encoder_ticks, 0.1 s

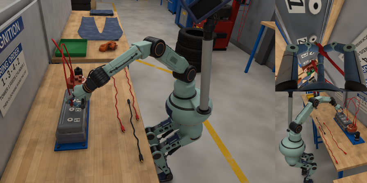R joints -31 37 62 -51 55 79, 671 242 171, 61 -29 -74, 67 -31 68, 16, tips 0 -16 132, 15 7 132, -14 7 132. Torso joints 158. Base. Camera 514 1176 834, -17 -82 -54, -98 16 6
1691,2468,2759,1469,2670,2952,16,0,-16,132,15,7,132,-14,7,132,158,0,0,2048

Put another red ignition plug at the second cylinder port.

1696,2476,2752,1489,2663,2943,1,0,-16,131,2,4,123,-1,6,124,158,0,0,2048
